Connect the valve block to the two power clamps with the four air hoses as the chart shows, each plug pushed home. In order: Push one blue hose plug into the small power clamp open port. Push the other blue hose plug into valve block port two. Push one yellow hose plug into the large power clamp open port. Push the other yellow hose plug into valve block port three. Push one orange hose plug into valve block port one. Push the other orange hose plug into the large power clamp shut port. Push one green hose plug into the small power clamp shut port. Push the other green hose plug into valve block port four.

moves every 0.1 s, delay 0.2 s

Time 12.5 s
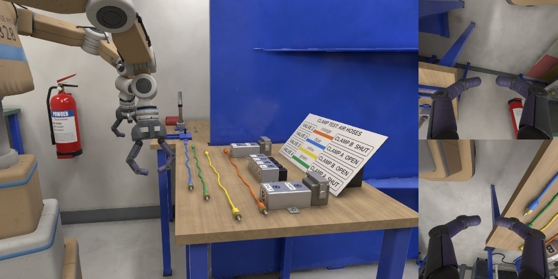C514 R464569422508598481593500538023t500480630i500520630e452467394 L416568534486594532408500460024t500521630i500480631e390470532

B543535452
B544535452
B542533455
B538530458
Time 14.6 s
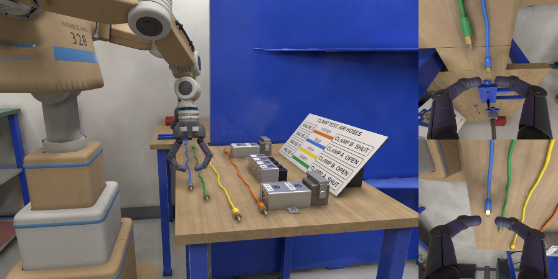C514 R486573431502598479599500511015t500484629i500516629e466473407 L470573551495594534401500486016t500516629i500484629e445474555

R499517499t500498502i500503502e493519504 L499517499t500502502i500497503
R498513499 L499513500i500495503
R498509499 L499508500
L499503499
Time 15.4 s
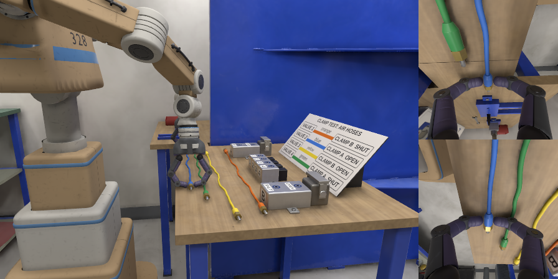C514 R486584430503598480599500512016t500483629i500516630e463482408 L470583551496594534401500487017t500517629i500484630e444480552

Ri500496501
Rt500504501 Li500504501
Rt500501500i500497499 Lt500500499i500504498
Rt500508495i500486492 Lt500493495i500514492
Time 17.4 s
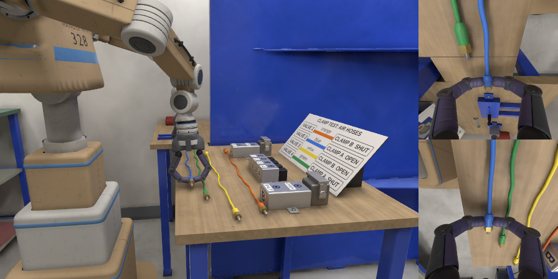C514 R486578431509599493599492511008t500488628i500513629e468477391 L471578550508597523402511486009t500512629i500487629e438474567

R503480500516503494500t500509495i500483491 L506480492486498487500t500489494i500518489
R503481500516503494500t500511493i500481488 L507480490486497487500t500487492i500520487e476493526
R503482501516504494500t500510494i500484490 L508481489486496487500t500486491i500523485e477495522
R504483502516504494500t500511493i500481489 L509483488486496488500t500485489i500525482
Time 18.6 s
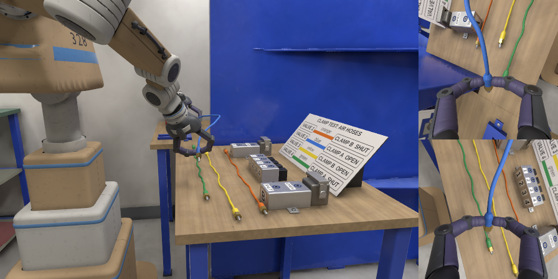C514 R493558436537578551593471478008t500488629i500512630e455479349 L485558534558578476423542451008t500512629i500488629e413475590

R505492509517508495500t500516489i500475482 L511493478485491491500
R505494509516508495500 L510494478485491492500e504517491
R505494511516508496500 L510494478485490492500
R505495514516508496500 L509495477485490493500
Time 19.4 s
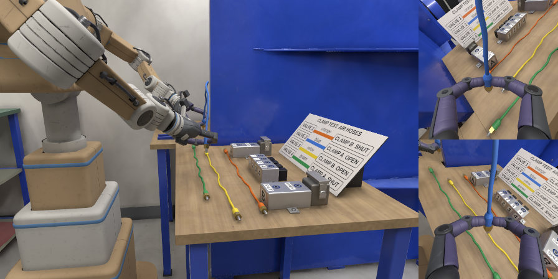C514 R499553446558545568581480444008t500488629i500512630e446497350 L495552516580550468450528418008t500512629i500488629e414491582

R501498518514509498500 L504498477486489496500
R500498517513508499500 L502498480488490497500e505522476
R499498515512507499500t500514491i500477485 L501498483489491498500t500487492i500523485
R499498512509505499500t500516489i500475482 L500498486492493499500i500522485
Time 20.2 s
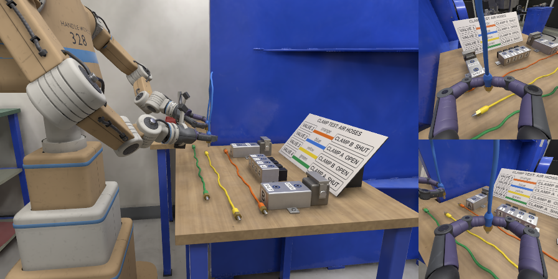C514 R500551458572521566568500426008t500488629i500512630e440511363 L498552502591535476474501403008t500512629i500488630e416507567

Li500512493
Ri500488493 L499498500
R499498500
R500498501
R500498501
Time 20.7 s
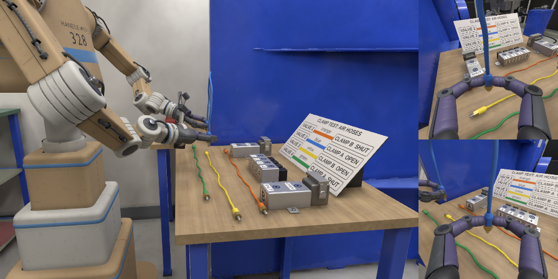C514 R500552458572521566568500426009t500487629i500513630e440511363 L498552502591535477474502403009t500513629i500488630e416507567

hold
hold
R499498500 B503500500
B512501500
B522501500
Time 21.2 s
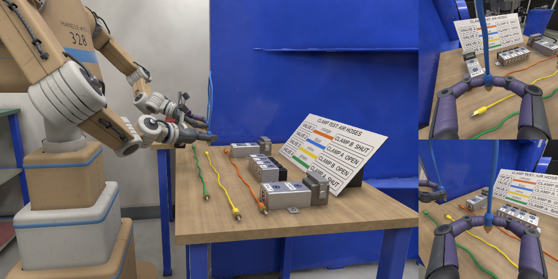C514 R500551458572521566568500426009t500487629i500513630e441511363 L499552502591535477474502403009t500513629i500488630e417507567

B531501500
B534501499
B532501499
B524501500
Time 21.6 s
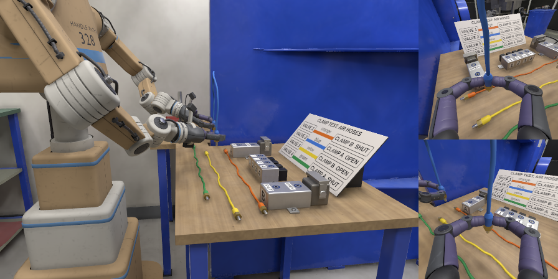C514 R510551460572521566568500426009t500487629i500513630e452511365 L509552504591535477474502403009t500513629i500488630e428507569

B513501500
hold
hold
hold
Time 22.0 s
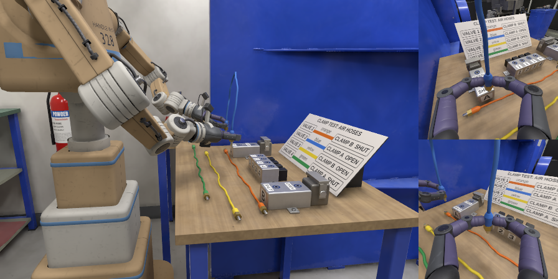C514 R519551461572521566568500426009t500487629i500513630e458511366 L517552505591535476474502403009t500513629i500488630e434507570

hold
hold
hold
hold
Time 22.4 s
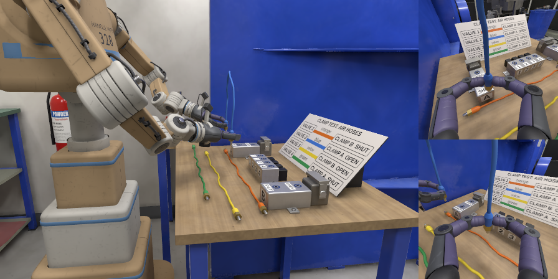C514 R519551461572521566567500426009t500487629i500513630e458511366 L517552505591535476474502403009t500513629i500488630e435507570

hold
R507501500 L507501501
R516503501 L516503502
R524505502 L524505503
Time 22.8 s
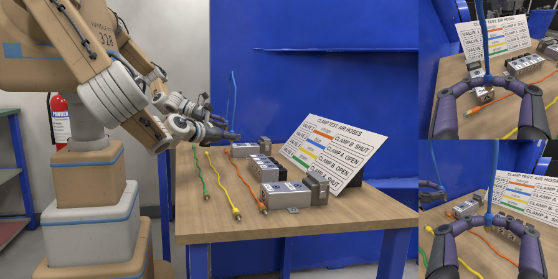C514 R519551461572521566568500426009t500487629i500513630e459511367 L517552505591535476474502403009t500513629i500488630e435507570

R528507503t500508495i500486492 L528506503t500491495i500514491
R532508503t500510494i500484491 L531508504500500501500t500489493i500517489e515496488
R533508503t500512492i500481488 L533508504t500488492i500519487e516496486
R532507502t500513491i500479486 L532507504t500486491i500521485e512500484
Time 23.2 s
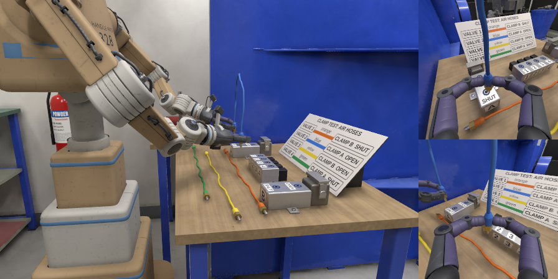C514 R529555462572521566568500426009t500487629i500513630e462511373 L528555506591535476474502403009t500513629i500488630e439506566

R527506501t500515490i500477484 L527506503t500485490i500524483e507504484
R520504501t500516489i500475482 L520504503t500484490i500525482e504506486
R514503501499500499500 L514503502e502506487
R508501500t500515490i500477484 L507501501e501504491
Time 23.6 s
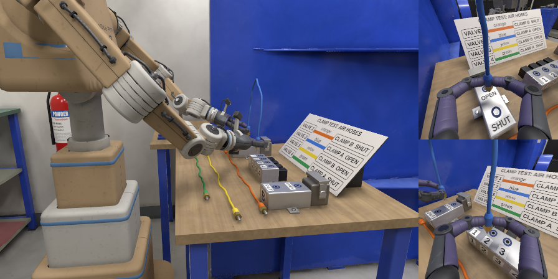C514 R542558463572521566568500426008t500488629i500512630e465511381 L541558508591535476474502403008t500512629i500488630e443507560

Rt500511493i500482489 Lt500486491i500523484
Rt500508496i500487493 L499498500t500490494i500518489
R498498500t500507496i500488494 Lt500493496i500513493
Lt500494497i500512494
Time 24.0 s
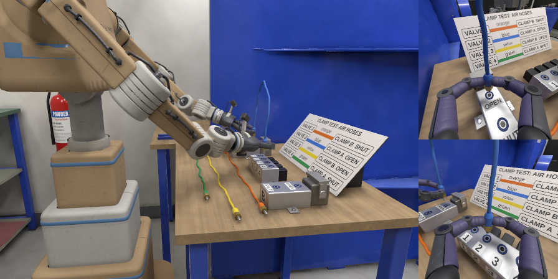C514 R546559464572520566568499426008t500488629i500512630e465511384 L544559508590535476474501403008t500512629i500488630e443508559

Ri500488493
R499499500 L499499500499500500500t500493496
R499502500499501501500 L499502499
R498505500 L499506499
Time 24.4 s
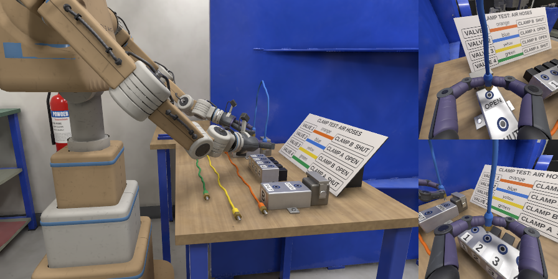C514 R546559464572521566568499426009t500487629i500513630e465511384 L544559509590535476474501403009t500513629i500488630e443508559

R498508500 L499507500500500499500
R499508500 L499508500
R499506500 L499507500e497507490
R499505500e495505508 L499506500e497507491
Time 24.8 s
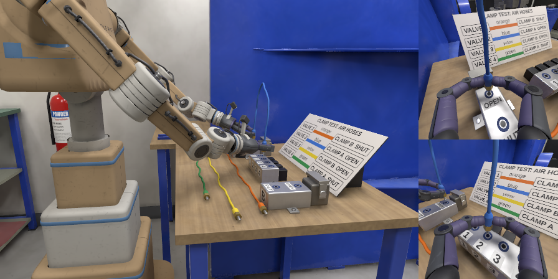C514 R545562464572522565567499426009t500487629i500513630e464512386 L544562509591535476474501403009t500513629i500488630e442510556

R499506499e494506508 L498506500
R498506499e495505509 L499505499
R498507500t500509494i500485491e496503510 L499507499t500492495i500513492
R498509499499500501500t500511493i500482489e497503512 L498509500t500490494i500516490
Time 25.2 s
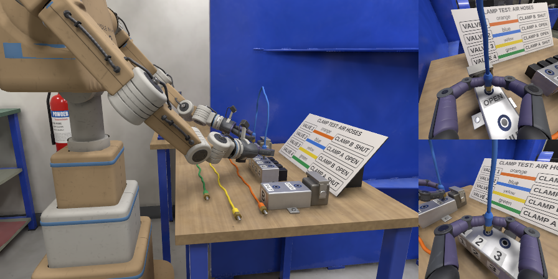C514 R546565464573521565567499426009t500487629i500513630e462514389 L544565508591534476474501403009t500513629i500488630e441512553

R498511499t500513492i500480487e497503513 L498511500t500489493i500518488
R498512499t500514491i500478485 L497512500t500487493i500520487
R498514498t500515490i500476483 L497514500t500486492i500522485
R497515498t500516490i500475483 L497515500t500485490i500525483
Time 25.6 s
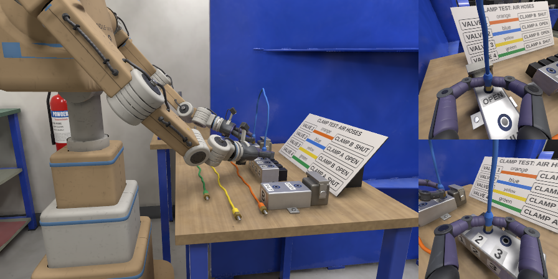C514 R546567464573521566567499426008t500488629i500513629e461515393 L544567508591533476474501403008t500512628i500488629e441512551

R497513499 L497513500
R497514498 L497514500
hold
R497513498 L497513500
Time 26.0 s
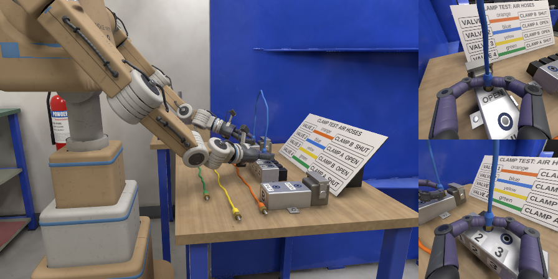C514 R546568464573521566567499426008t500488628i500513629e460515397 L544568508591533476474501403008t500512628i500488629e442513549

R497509498 L497509500
R498504499 L497504500
R498500499 L498500500
R498497499 L498497500
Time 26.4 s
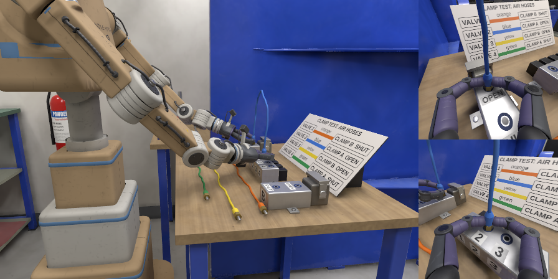C514 R546568464573522565567499426008t500488628i500513629e461515394 L544568508591534476474501403008t500512628i500488629e441513550

R498496500 L499496500
hold
Lt500486492i500522485
Rt500512493i500479487 Lt500485490i500524483
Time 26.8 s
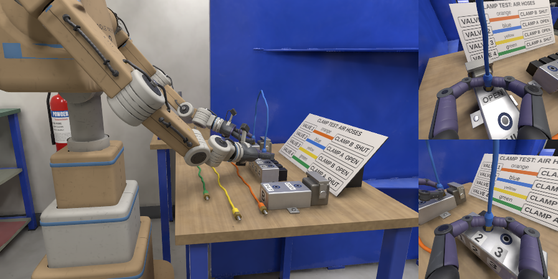C514 R546568464572523565567499426008t500488628i500513629e461515391 L544568508591535476474501403008t500512628i500488629e441513552

Rt500509495i500484491
Rt500508495i500485492
R499497500t500507496i500487493 Lt500488493i500519488
R499498500t500503499i500495498 Lt500496498i500508497
R498498499t500499500i500501500 L498498500t500501500i500499500
R493496495t500497500i500502500 L493495501t500503500i500497500
R488493490t500495500i500504500 L486492503t500505500i500496500
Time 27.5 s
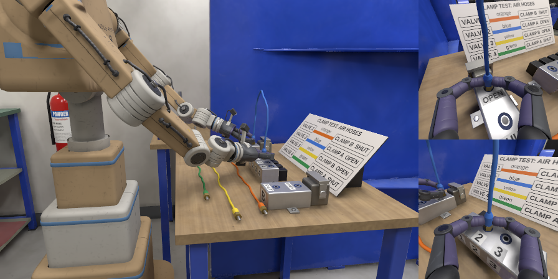C514 R545567464572522565567499426010t500487629i500514630e461515391 L544568509591535476474501403009t500513629i500487630e441513552

R481491483499499500500t500494500i500505500 L476489506t500506500i500494500
R477489477497498501500 L470488508501501501500t500505501e487495530
R480489476492496503500 L463490509504504504500i500497500
R486490477487494505500t500499501 L458492510507508506500i500499500
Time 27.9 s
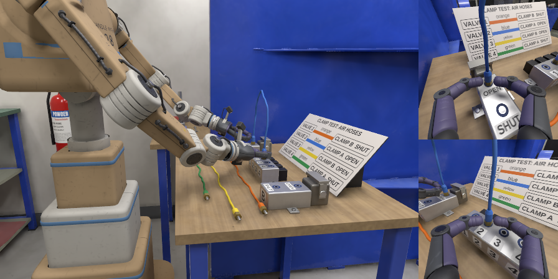C514 R540565459572524565567498426020t500481629i500518630e459514376 L537564510591535476474501403021t500519629i500482630e436512562

R491492480484492506500t500499501 L457497510510510508500
R493494482483492507500 L459500510511511510500
R495495484483492507500 L464501508511512510500e495476527
R497495485483492507500 L468502507511512510500e499476522
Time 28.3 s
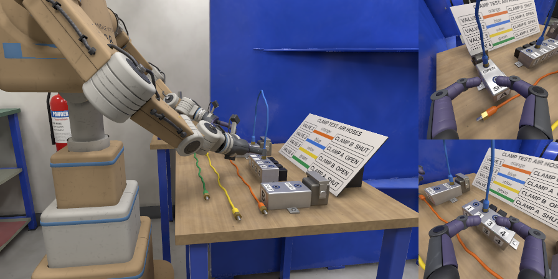C514 R534562449564541565574490433024t500480630i500520630e464504361 L520562514584546471464508407024t500521630i500480630e429505577

R497495485483492507500 L472503507511512510500
R497495485482492507500 L474503506511512511500
R497495485482492507500 L478502506511511511500
R497495485482492507500 L480502506512511511500
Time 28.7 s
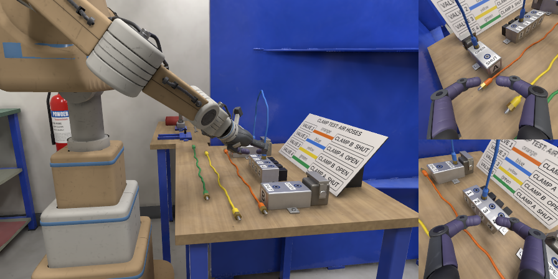C514 R533561443553561559581482445024t500479630i500520630e469493357 L507564516571562467447516416024t500521630i500480630e428496585

R496497485483492507500 L483502507512512511500
R496497485483492507500 L485502506512512511500
R495497484483493507500 L488502506511511511500
R495497484482493507500 L489501505512511511500
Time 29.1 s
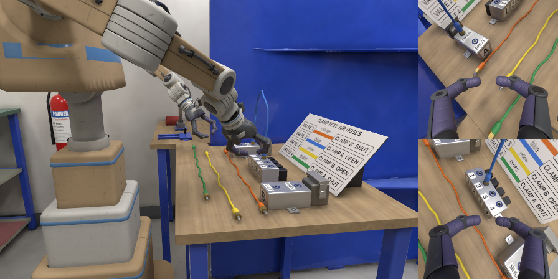C514 R531560437541578547589477460024t500479630i500520630e475484359 L499565519556577468432519429024t500521630i500480630e432490587

R493498484482493507500 L491501506512512511500
R492499483482493508500 L492501506512512512500
R490501482482493508500 L492501505512511511500e528487483
R489502481482492507500 L493501505512511511500
